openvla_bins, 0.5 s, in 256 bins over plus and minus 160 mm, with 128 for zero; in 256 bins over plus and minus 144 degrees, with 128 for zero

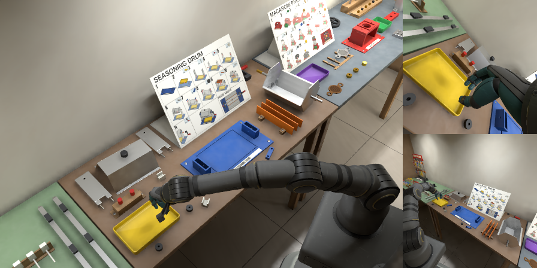R -124 232 1196, 6 70 71, -70 -48 53, 24, tips 12 21 104, 20 58 106, 5 57 105. Base. Camera 1116, -1 -69 -72

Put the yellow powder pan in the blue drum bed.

123 159 130 128 127 129 76 128 128 128 128 128 128 128 128 128 128 128 128
